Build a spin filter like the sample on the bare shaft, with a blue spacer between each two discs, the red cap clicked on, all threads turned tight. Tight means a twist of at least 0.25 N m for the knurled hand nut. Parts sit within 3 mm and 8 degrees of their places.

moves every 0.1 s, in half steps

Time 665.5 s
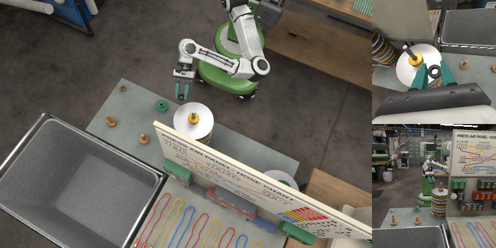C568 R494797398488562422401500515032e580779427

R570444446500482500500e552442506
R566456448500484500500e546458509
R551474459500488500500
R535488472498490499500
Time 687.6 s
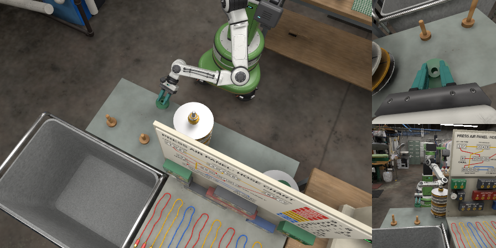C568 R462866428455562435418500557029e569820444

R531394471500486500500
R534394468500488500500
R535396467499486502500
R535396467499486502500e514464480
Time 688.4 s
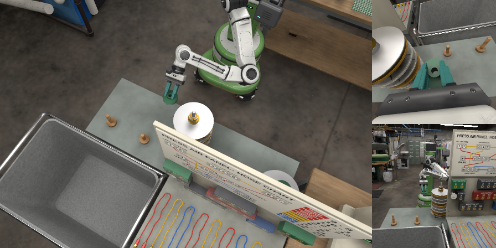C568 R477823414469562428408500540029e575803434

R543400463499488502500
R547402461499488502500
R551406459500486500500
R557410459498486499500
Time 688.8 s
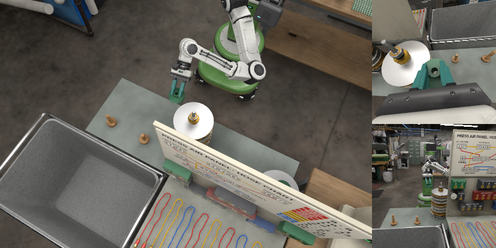C568 R488803406475562426405500531029e579792430

R564416459498486499500
R570422459500486500500e548444498
R576434461500486500500e562434504
R576448464499488502500e574426514
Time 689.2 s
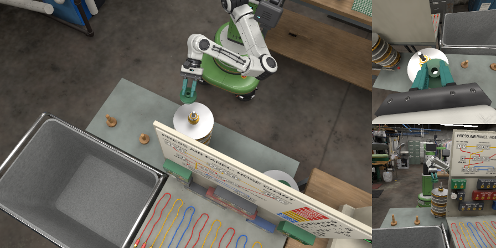C568 R503788397483562423402500522029e589780429

R561468472500490500500e563444515
R541484482500494500500
R519496492498496499500
R507496498
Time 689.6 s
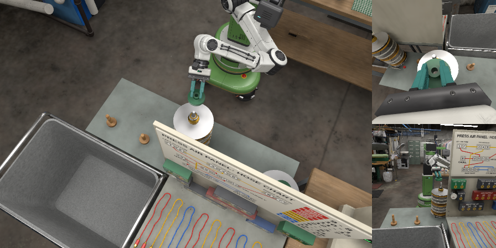C568 R510785394486561422402500518029e598773432

hold
hold
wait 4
R498500490
R495500475
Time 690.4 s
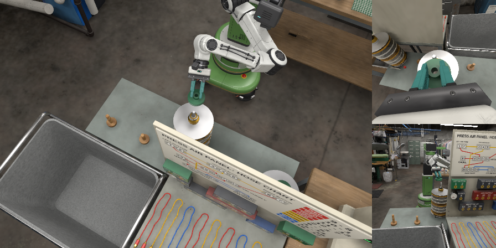C568 R510785393486561422402500518029e597772432

R492500455
R490500443
R489502440
R490504448
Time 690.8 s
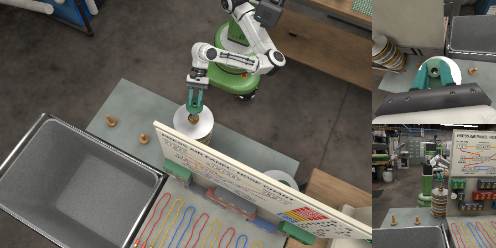C568 R508785382486562422402500518029e596773431

R494508467
R497514485
R500524497
R502534501
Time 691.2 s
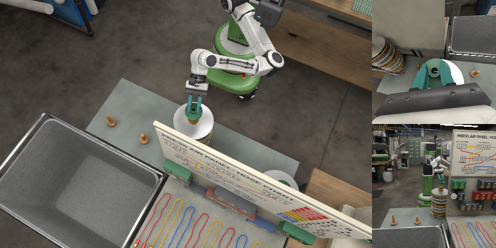C568 R507789378486562422402501518029e595775431

R500544500
R500542500
R500530500
R500516500
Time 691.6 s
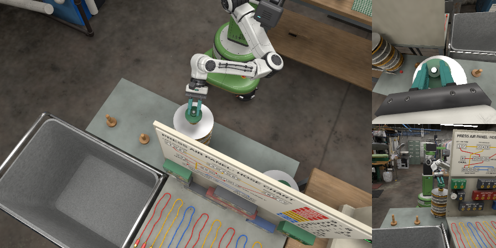C568 R507797378486561422402500518029e596780432

R500506500
hold
hold
R500500500502500501513
hold
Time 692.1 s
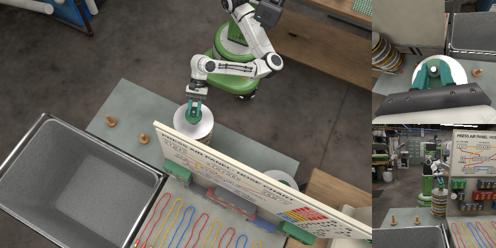C568 R507798377486561422402500518029e596780433

hold
hold
hold
hold
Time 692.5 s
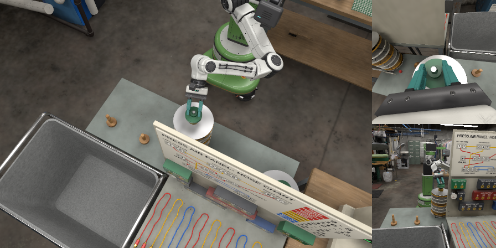C568 R507798377486562422402500518042e596780433

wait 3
R500500500
hold
hold
R500498500
Re497504497
Re497508495
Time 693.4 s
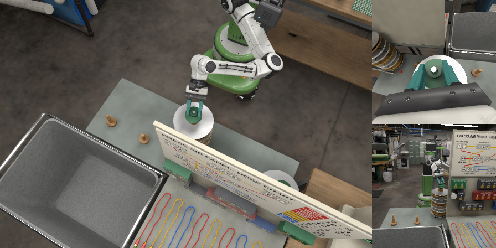C568 R507798377486562422402500518042e596781433

Re497512495
Re497512495
hold
R500500500e497506497
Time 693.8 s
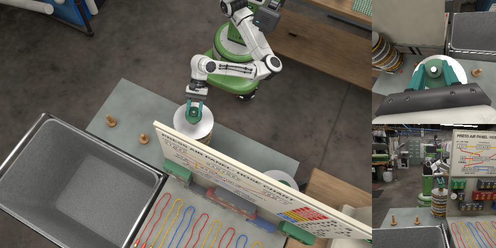C568 R507798377486562423402500518042e595783432

hold
hold
hold
hold
hold
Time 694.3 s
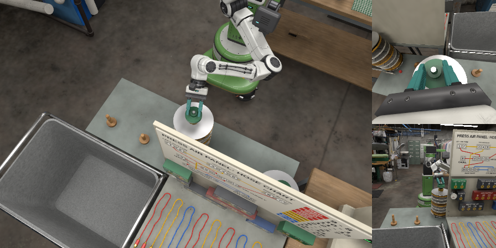C568 R507798377486562423402500518042e595783431

R502494510
R505486519
R518472532
R534464538500498500500
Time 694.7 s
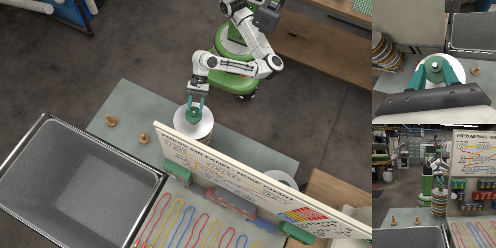C568 R510794382486561422402499518042e597782432

R561470526500496500500
R583486508500492500500
R595512482500488500500
R593536462501486498500
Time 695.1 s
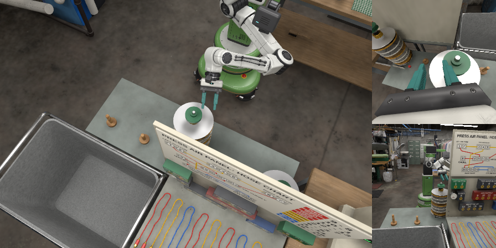C568 R527794382491561422401500511042e609782439

R587556450501484498500
R583564446500484500500
R575568445500486500500
R572570443498486499500
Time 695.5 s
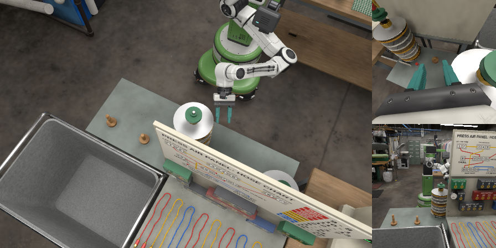C568 R544807370500562421400500500042e617791447

R568574442498486499500
R566576440500488500500
R563576441500488500500
R561578441500486500500
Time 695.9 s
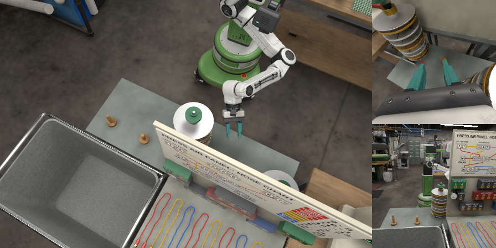C568 R558823357508562422400500491042e619799452

R557580443500486500500
R555582442500488500500
R552582442499488502500
R551582441497488500500
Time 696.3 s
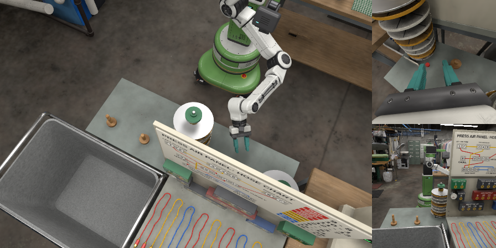C568 R569841345515562423402500481042e617805453

R551584441498486499500
R549586442500486500500
R548586444500486500500
R545586444500488500500
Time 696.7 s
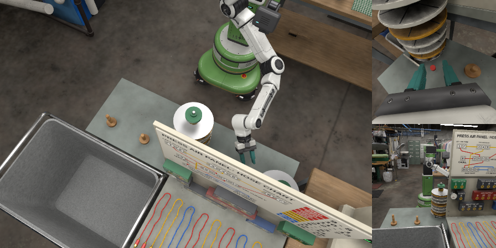C568 R580860332523562425404500471042e609810449

R540586447499488502500
R535582454497488500500
R524564468498490499500
R511542480500494500500
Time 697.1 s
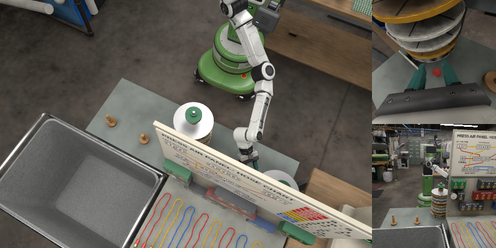C568 R587875324529561426407501464042e597813443

R505518491
hold
hold
hold
R498498499500498500500
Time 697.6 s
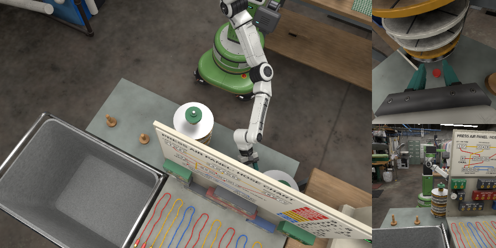C568 R587877323529562427407500464042e595813442

hold
hold
hold
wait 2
R501506498
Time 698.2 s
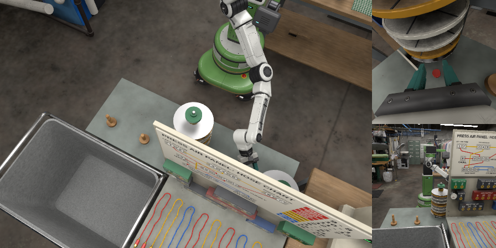C568 R587877323529562427407500463042e594813441

R503516497500502500500
R501530496
R502540494500502500500
R501542493
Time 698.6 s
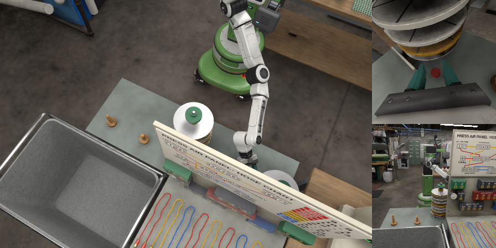C568 R588884322528562427407500464042e590813440

R503536497500502500460
R500526500500502500460
R500516500500500500460
R500506500
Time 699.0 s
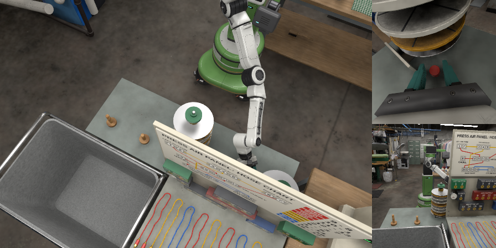C568 R588889321528562426406500465041e584814438

hold
R500500500500500500464
hold
R499500502
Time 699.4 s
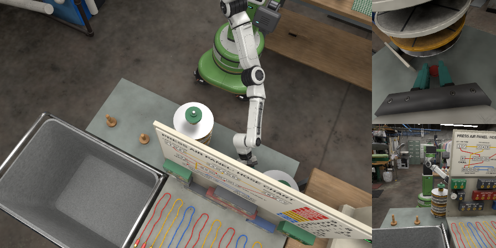C568 R588889321528562426406500465025e584814438

hold
hold
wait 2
R499488502500502500500
R496472505
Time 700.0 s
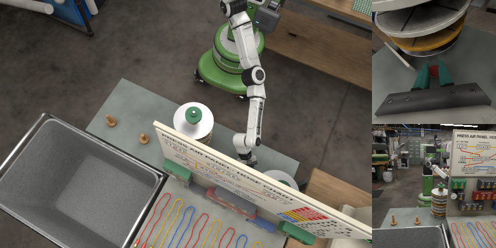C568 R587888322528562426406500465025e585814439

R490446512500506500500
R480424522500510500500
R469410534500512500500
R459408541500514500500
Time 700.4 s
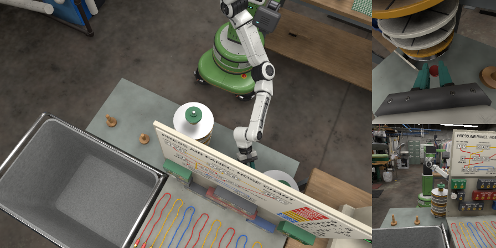C568 R583874326523561425404500471025e599814445

R455408546500516500500
R452408546500516500500
R451408548500516500500
R448410548500514500500
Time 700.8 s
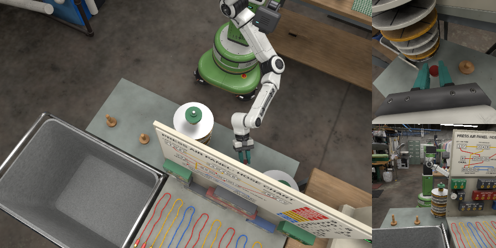C568 R573855336514561422402500482025e611811451

R448410548500514500500
R445412548502514501500
R447412550502516501500
R444414550500516500500
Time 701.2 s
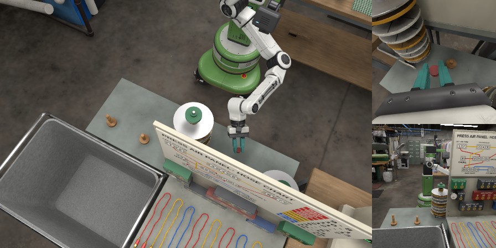C568 R562837347506562421400500492025e617805453

R443414549500514500500
R443414549500514500500
R438416550500516500500
R436418551500516500500
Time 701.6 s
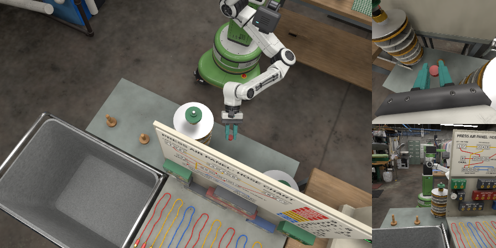C568 R550819358497561421400500503025e619797451

R433422551500514500500
R430424551500514500500
R427426552500516500500
R426430553500516500500
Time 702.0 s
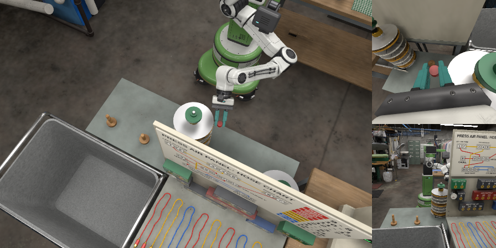C568 R536803369489561422401500514025e616788446

R425434555502516501500
R422442555502516501500
R419456553500516500500
R420470551500516500500e452488467
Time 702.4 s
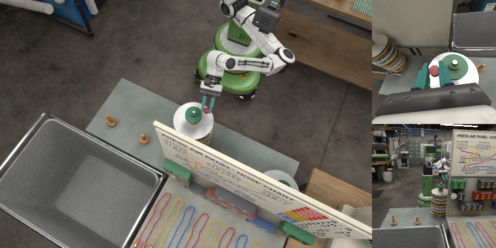C568 R519791380480561424403500526025e609780439

R437484539500512500500e455502473
R460496527500506500500e470504483
R481500513e484502492
R493500505500502500500
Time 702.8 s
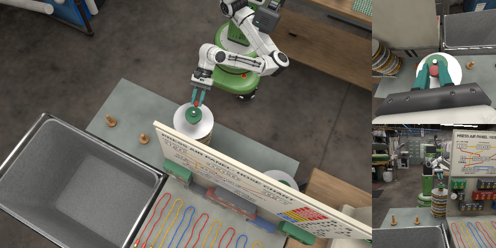C568 R510789386476561425405500531025e603780435

hold
hold
hold
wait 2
R498500490
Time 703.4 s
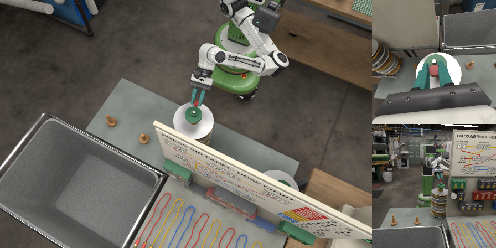C568 R510789386475561425405500532025e603780435

R494500479
R490502468
R487504461
R490508468
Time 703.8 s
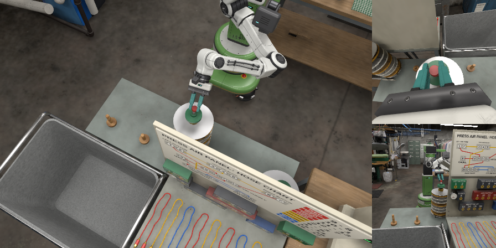C568 R507790379475562425405500531025e600780433

R494512482
R498514493
R500514497
R500512500
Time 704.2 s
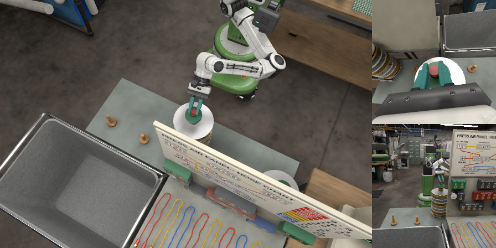C568 R507793378475561425405500532025e600782433

R502508501
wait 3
R500502500
R500504500
R500508500
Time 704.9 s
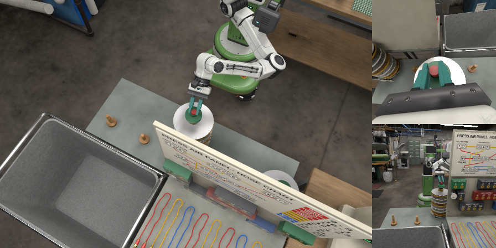C568 R507794378475561425405500532025e600783434

R500510500
R500512500
R500514500
hold
hold
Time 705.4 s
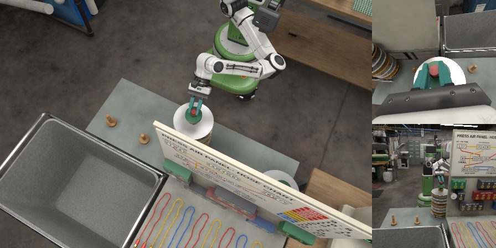C568 R507794378475560424405500532025e600784434

R500510500
R500508500
R500504500
R500500500
R500498500
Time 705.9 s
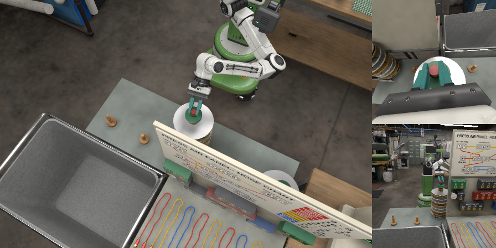C568 R507794378475561425405500532025e600783434

R500494500
hold
hold
R500496500
R500498500500500500525
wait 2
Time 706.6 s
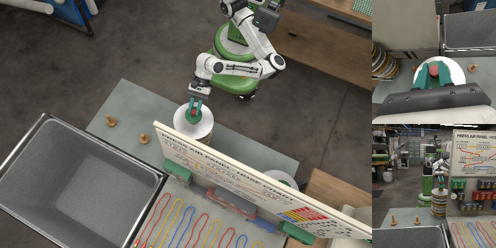C568 R507794378475562426405500531025e600783433

hold
R502500501
hold
hold
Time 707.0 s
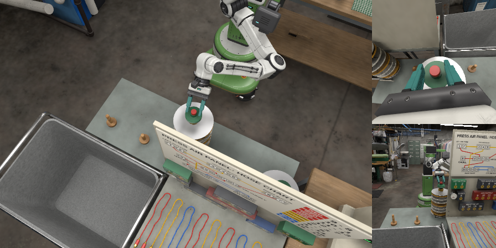C568 R507794378475562425405500531050e600783434

hold
hold
R501496506
R503490513
R507480523
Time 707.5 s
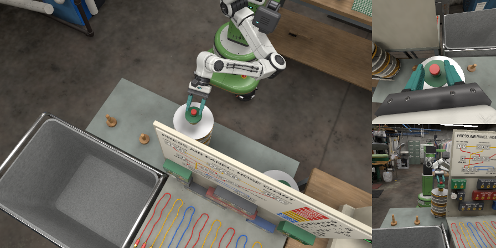C568 R508793380475562425405500531050e600783434

R512472533498500499520
R514464543
R517458549500500500500e510488503
R517458552e502502501
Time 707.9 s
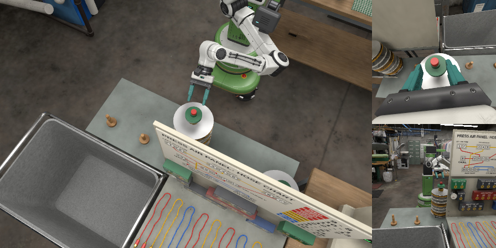C568 R511785389475561425405500532062e602779434

R515462548e498502499
R511470534
R508480522
hold
